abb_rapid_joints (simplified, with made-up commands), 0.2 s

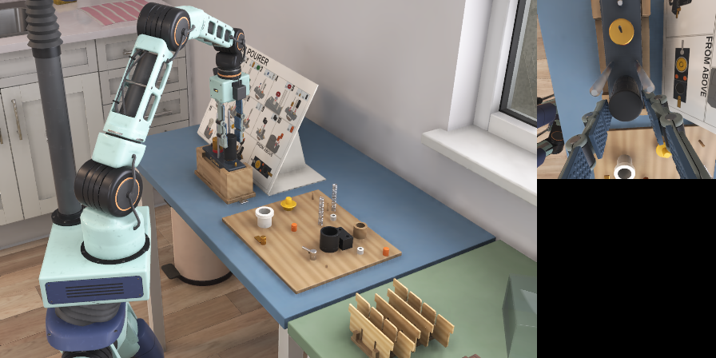R joints -50 31 11 85 -6 63 -63, 325 461 167, 0 1 -100, 82 57 1, 42. Torso joints 409. Base. Camera 188 -1323 1001, 12 87 -48, 99 -13 1
MoveAbsJ [-49.9,31.3,10.5,85.2,-5.9,63.3,-63.3], v10, fine, tool0;
g_MoveTo 42.3;
Set_torso [409.2];
Set_base [0.0,0.0,0.0];

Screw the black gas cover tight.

MoveAbsJ [-47.6,32.0,13.9,84.7,-7.9,63.6,-85.0], v80, fine, tool0;
g_MoveTo 42.9;
